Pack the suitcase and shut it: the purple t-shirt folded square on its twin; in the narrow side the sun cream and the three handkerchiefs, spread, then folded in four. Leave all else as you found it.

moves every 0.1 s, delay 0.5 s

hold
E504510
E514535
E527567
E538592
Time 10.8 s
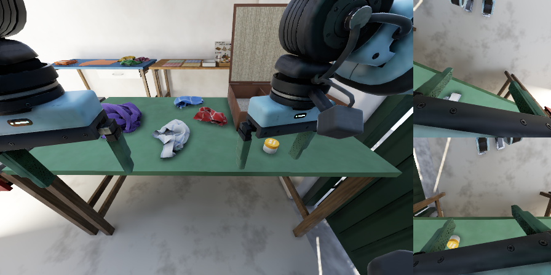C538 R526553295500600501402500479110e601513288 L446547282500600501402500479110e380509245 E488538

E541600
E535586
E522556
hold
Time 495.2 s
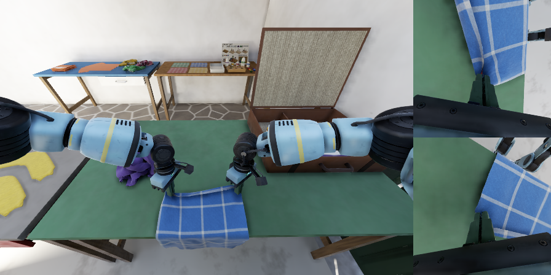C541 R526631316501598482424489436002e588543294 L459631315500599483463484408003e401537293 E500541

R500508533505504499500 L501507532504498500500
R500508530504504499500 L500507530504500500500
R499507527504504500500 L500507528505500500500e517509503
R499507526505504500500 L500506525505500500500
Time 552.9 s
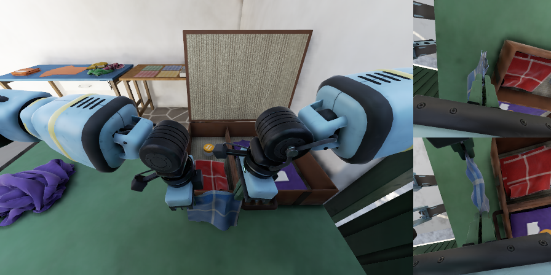C541 R516591290482598500499500600003e598512281 L484597290514599500499500600004e401528292 E500541

R499503506500500501500 L499502506500500501500
R499505513500500502500 L498505512500500502500
R499508518500500502500 L498508517500500502500
R499509521500500502500 L498509520500500502500
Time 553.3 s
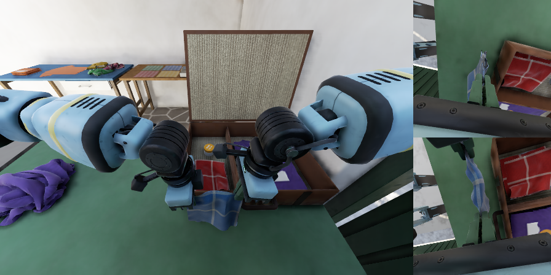C541 R516591290482598500499500600003e598512281 L484597290514599500499500600004e401528292 E500541

R498511522500500502500 L497510521500501503500
R499511523500501502500 L498509521
R499511522 L500509519
R499510522e494507506 L500508518
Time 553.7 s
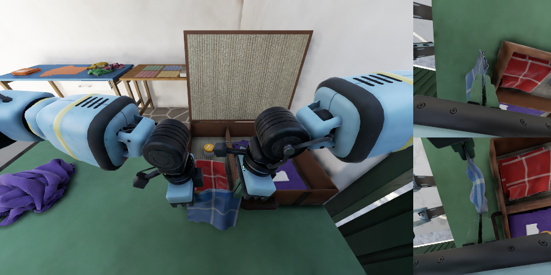C541 R515592293481598500499500600003e598514282 L484598293512599500499500600004e402529292 E500541

R499511522e494506506 L500508518e504503502
R500512522e495509506 L500508517
R500512522e496511506 L500508517
R500512522e494509506 L500509517
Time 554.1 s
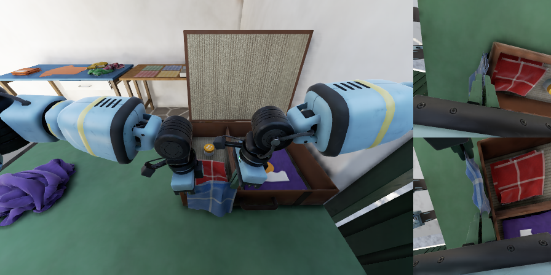C541 R515596301479598499499500600003e598519284 L483601300509600500500500600004e403532293 E500541

R500513522 L500509517
R499514522 L500509517
R500513521501500501500 L500509517
R500513520 L501510517
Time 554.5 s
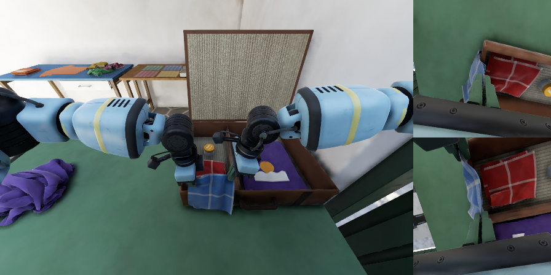C541 R515601312478598499499501600003e595523287 L483605309509600500500500600004e405534294 E500541

R500513519499500500500 L501511517499500500500
R499514518498500500500 L500513516498500500500
R499514518497500500500 L500513516498500500500
R500514517497500500500 L500514516497500500500
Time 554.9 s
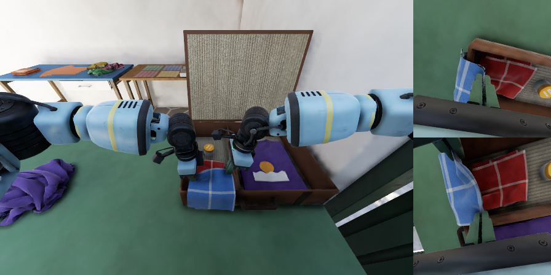C541 R515607322478598499499501600003e592528290 L482609317509600500500500600004e406537295 E500541

R500515517498500500500 L500514516497500500500
R500516516498500500500 L500516516497500500500
R500518516497499500500 L501517516497500500500
R500520516497499500500 L501520516497500500500
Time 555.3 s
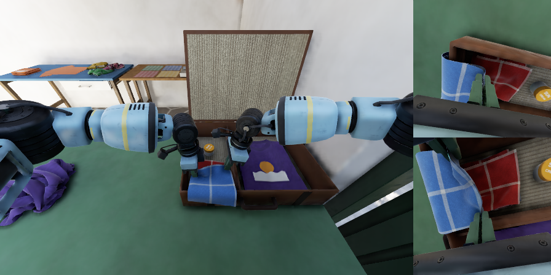C541 R515613330478597498499502600003e589534293 L482614324509600498500502600004e409541296 E500541

R500521517497500500500 L500520516497500500500e516512502
R500520516497500500500 L500518515497500500500
R499517515498500500500 L500515515498500500500
R500516513499500500500 L500514514
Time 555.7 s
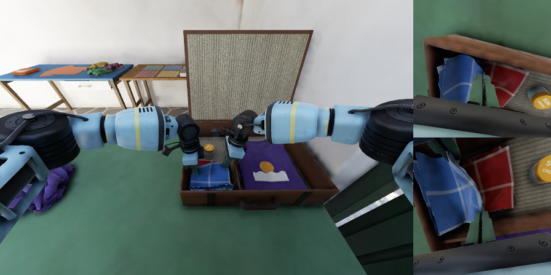C541 R514619337478597494499506600003e583541296 L482619331509599494500506600004e414547298 E500541

R500512512499500500500 L500510511499500500500
R500509509 L501506508
R499504505 L500503505
hold
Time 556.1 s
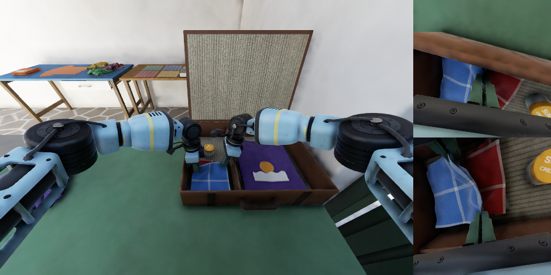C541 R515627344478597489498511599003e576549298 L482628338509599489500511599004e421553298 E500541

hold
hold
R501500501499500500510 L500500500500500500506
R500500501499500500506 L500500501
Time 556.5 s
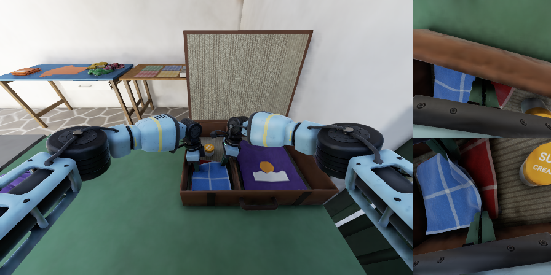C541 R514634349478597486498514599003e569555299 L482633343509599486500514599004e426558299 E500541

R499501500500500500505 L500500501500500500507
R500501501 L500501502
R501501502500500500516 L500501502500500500508
R500501503 L500500503
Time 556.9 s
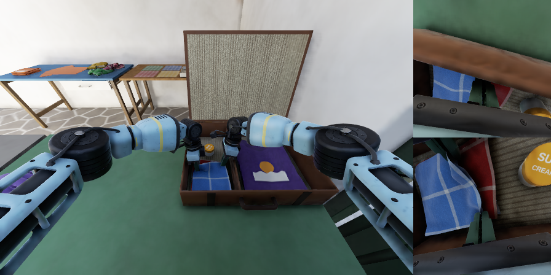C541 R514634350478597486498514599004e569556299 L482634344509599487500514599004e426558299 E500541

R500501503 L500500504
R499501504502500500500 L500501506502500500500
R500500506505501500500 L500501509505500500500
R500500510506501500500 L500501513506500500500
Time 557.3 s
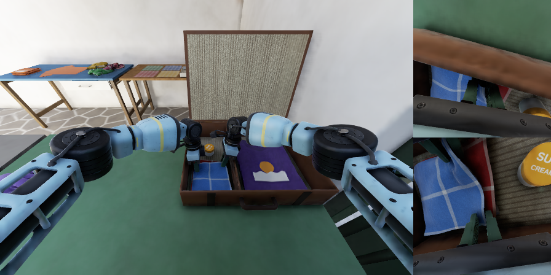C541 R514634351478597486498514599016e568556299 L482634345509599487500514599016e427558299 E500541

R500500512505501500500 L500500518507499500500
R500501513505501500500 L500501520507499500500
R500501514506500500500 L500501521506500500500
R500501514506500500500 L500501520506500500500
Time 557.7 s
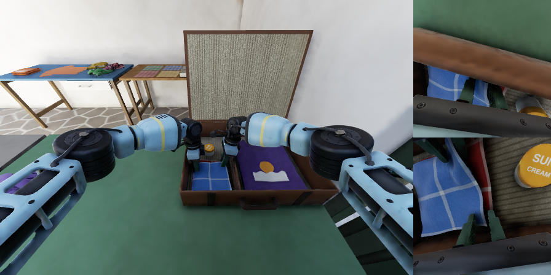C541 R514635352478597488498512599024e567557299 L482634347509599489500512599024e428559299 E500541

R499500512506501500500 L500501519507500500500
R500500509505501500500 L500501514507499500500
R500499506505501500500 L500500509506499500500e498495501
R500495503 L500495504504500500500
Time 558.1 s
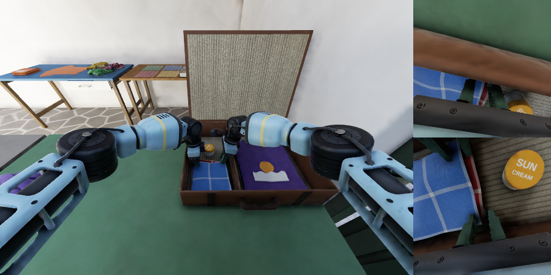C541 R514635358478597496499504600024e567556299 L482634355509600498499502600024e430559299 E500541

R500489500502500500500e505488501 L500489501
R501481498 L499482499
R501475497 L498476497
R501472496 L498473496
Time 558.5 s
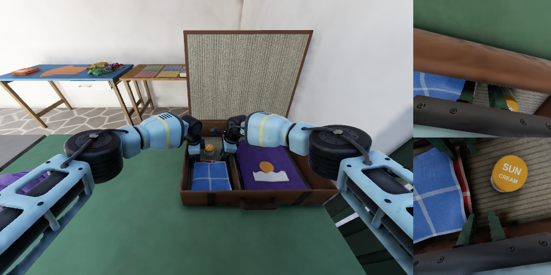C541 R514635362478597503500496600024e566557299 L482634361509599507499493600024e433560298 E500541

R502471495499500500503 L498472496500500500503
R505472492499500499500 L496472492500499501500
R509472488500500497503 L492473488499498501503e484478499
R516471482500500496500 L488472482498498501500
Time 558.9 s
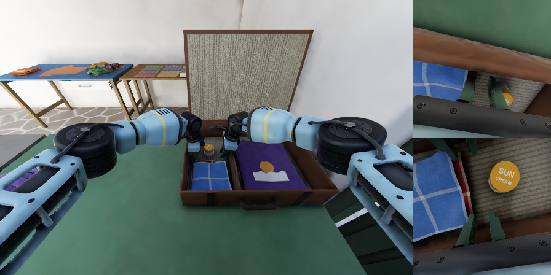C541 R515629362478597507500493600024e569552299 L482628362509599511499490599024e430555299 E500541

R522470477500500496504 L485470478499498501504
R527471473499500495500 L482470473499498501500
R529470471499500495503e531471483 L480470471498498500503
R529472471500500496500e531473481 L479472471498498500500e469478488
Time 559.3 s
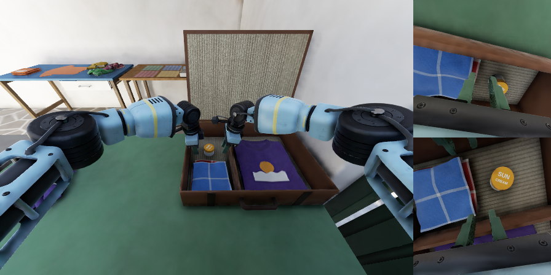C541 R516617359479598507500493600030e574543298 L480616359508599511498489599030e425548299 E500541

R529475472500500496503e529478480 L480475473498497501503
R525479477499500496500e522483483 L483479477
R520486481499500496500 L487486481498498501500
R511491490500500497500 L492490490
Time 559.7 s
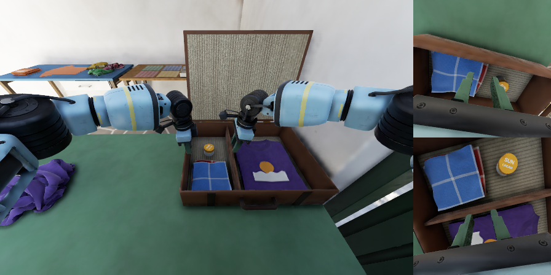C541 R526604349486599507500493600037e585532294 L474604349507599510495491599037e413538297 E500541

R504497497
hold
R500501500499500500500
hold
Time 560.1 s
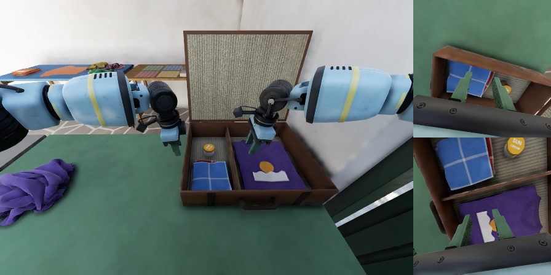C541 R537594338491599507500493600040e598522286 L466594337506600508491493599040e400530292 E500541

L500500499
B500501500
B499503500
B498506500
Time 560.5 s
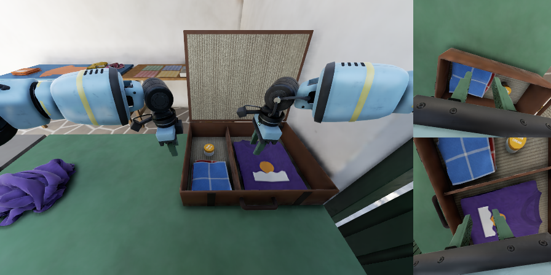C541 R540592336493600507500493600040e600520283 L464592336505600507490494599040e398529290 E500541

B497509500
B496511500
B496514500
B495516500
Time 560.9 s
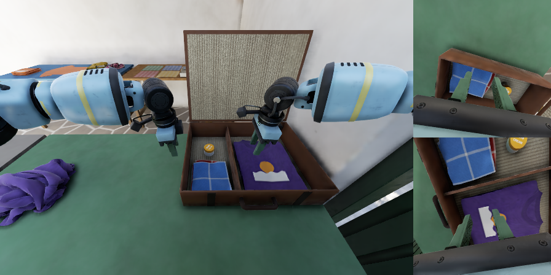C541 R539592336493600507500493600040e600520283 L464592335505600507491494599040e398529290 E500541

B494518500
B493520500
B493523500
B492525500
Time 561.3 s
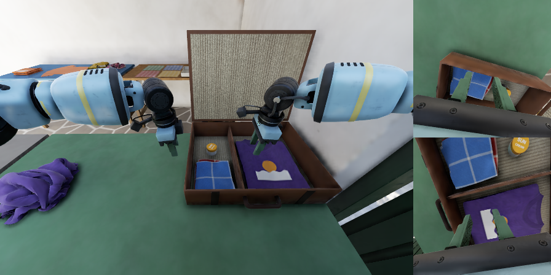C541 R539592336493600507500493600040e601520284 L464592335505600507491494599040e399529291 E500541

B492527500
B491528500
B490530500
B490532500
